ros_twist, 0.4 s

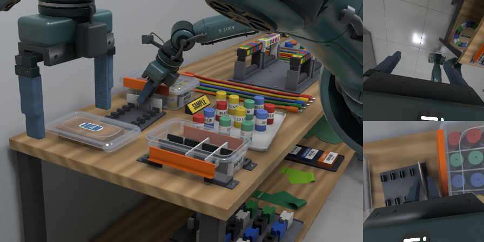R 706 -233 791, 50 6 -86, 12 -99 0, 21. L 397 380 1000, 0 0 -100, 0 -100 0, 110. Base. Camera 3 802 1213, 46 -81 -36, -86 -50 4

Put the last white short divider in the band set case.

right_twist: {linear: {x: 0.001, y: 0.000, z: -0.002}, angular: {x: 0.00, y: 0.00, z: 0.00}}
right_gripper: {position: 0.000}
left_twist: {linear: {x: 0.000, y: 0.000, z: 0.000}, angular: {x: 0.00, y: 0.00, z: 0.00}}
left_gripper: {position: 0.110}
cmd_vel: {linear: {x: 0.000, y: 0.000}, angular: {z: 0.000}}
